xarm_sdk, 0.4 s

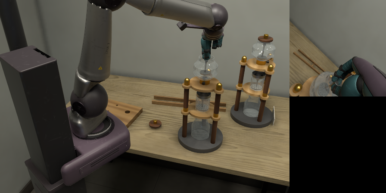R 522 -97 393, 12 6 -99, 78 61 13, 4, tips 15 35 124, 23 54 125, 7 54 126, -10 43 57, -21 42 52. Base. Camera -327 -701 848, 56 64 -52, 74 -68 -3
arm.set_servo_cartesian([522.2, -97.3, 393.3, 172.5, 1.8, 127.9])
arm.set_gripper_position(34)
arm.move_thumb(15.1, 35.5, 124.1)
arm.move_index(23.3, 54.2, 125.1)
arm.move_middle(6.7, 54.5, 126.0)
arm.move_ring(-10.4, 42.7, 57.3)
arm.move_little(-21.4, 41.6, 52.2)
base.move(0.0, 0.0, 0.0)

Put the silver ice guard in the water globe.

arm.set_servo_cartesian([522.2, -97.4, 393.5, 172.5, 1.8, 127.9])
arm.set_gripper_position(111)
arm.move_thumb(15.0, 30.8, 124.3)
arm.move_index(23.6, 58.6, 125.5)
arm.move_middle(6.8, 58.9, 126.4)
arm.move_ring(-10.6, 42.9, 56.9)
arm.move_little(-20.9, 41.6, 52.2)
